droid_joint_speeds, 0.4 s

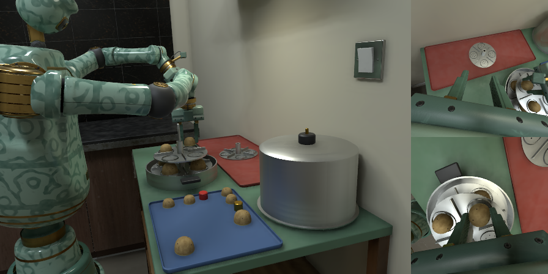R joints 87 -7 -78 64 114 -119 27, 505 84 118, 0 0 -100, 99 -12 0, 41. L joints 135 66 -122 108 110 -56 27, 569 297 268, 57 -31 -76, -48 -88 0, 44. Torso joints 298. Base. Camera 279 -996 399, 25 94 -24, 96 -27 -6

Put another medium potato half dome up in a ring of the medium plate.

[-0.06, 0.00, -0.01, -0.01, -0.08, 0.05, -0.04, 0.72, 0.00, 0.00, 0.00, 0.00, 0.00, 0.00, 0.00, 0.60, 0.000, 0.000, 0.000, 0.000]
